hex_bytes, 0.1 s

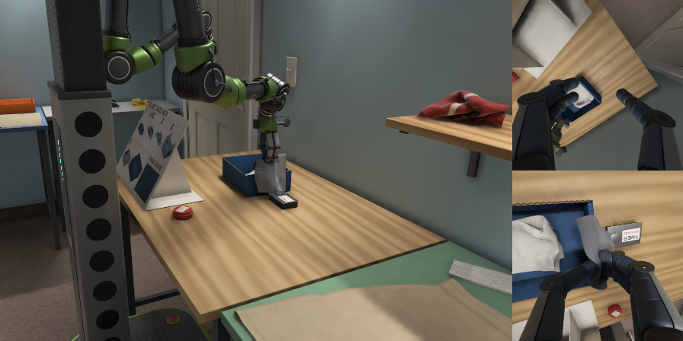R 53 413 1369, 9 97 -21, 42 -23 -88, 0, tips 0 -7 142, 12 9 145, -12 10 145. L -178 200 1633, 0 100 0, 33 0 94, 54, tips 0 36 146, 12 -35 147, -12 -35 146. Base. Camera 537, 1 32 95, 100 -3 0

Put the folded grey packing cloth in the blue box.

7FD7818147C47FE800FFF80080080080080080080080080080080080080080080090B800800800800800800800800800800800800
